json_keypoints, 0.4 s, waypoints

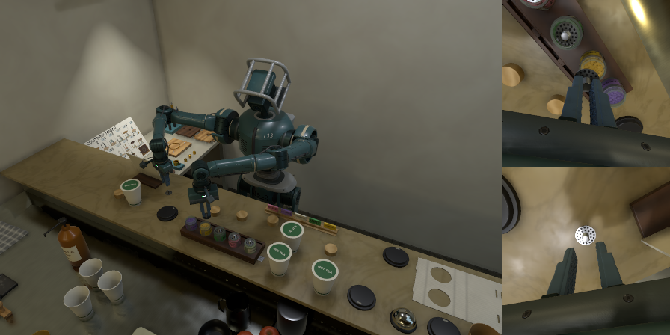R 397 -356 72, -1 0 -100, -35 -94 0, 26. L 556 -11 145, -1 1 -100, 65 -76 -1, 11. Base. Camera 1340 615 1063, -72 -38 -58, -46 89 -2
{"right": {"points": [398.2, -356.2, 191.6, 405.1, -334.8, 71.5, 389.2, -377.5, 71.7]}, "left": {"points": [556.8, -11.5, 265.1, 565.5, -22.4, 144.9, 545.6, 0.9, 145.3]}, "base": [0.0, 0.0, 0.000]}

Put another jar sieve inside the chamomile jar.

{"right": {"points": [398.5, -356.3, 190.9, 405.4, -334.9, 70.9, 389.4, -377.6, 71.0]}, "left": {"points": [559.8, -22.4, 239.1, 565.7, -30.0, 119.0, 552.7, -14.7, 119.1]}, "base": [0.2, 0.1, 0.000]}
